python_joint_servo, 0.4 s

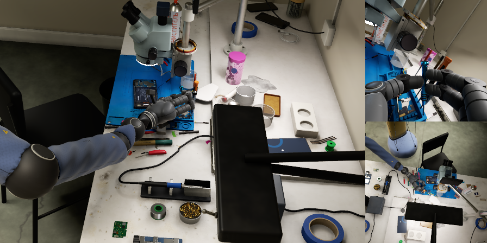R joints 48 51 -80 75 32 -10 133, 1055 -447 848, 99 13 -3, 13 -87 47, 2, tips 0 -16 158, 15 8 160, -15 9 160. Torso joints 722. Camera -9 -1419 1888, 58 53 -62, 72 -69 8
arm.servo_j([0.841, 0.884, -1.405, 1.315, 0.554, -0.173, 2.326])
arm.gripper.move(0.002)
arm.move_thumb(0.000, -0.016, 0.158)
arm.move_index(0.015, 0.008, 0.160)
arm.move_middle(-0.015, 0.009, 0.160)
torso.move(0.722)

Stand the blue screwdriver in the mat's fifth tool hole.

arm.servo_j([0.803, 0.892, -1.325, 1.302, 0.513, -0.126, 2.538])
arm.gripper.move(0.000)
arm.move_thumb(0.000, -0.004, 0.150)
arm.move_index(0.015, 0.001, 0.156)
arm.move_middle(-0.015, -0.001, 0.155)
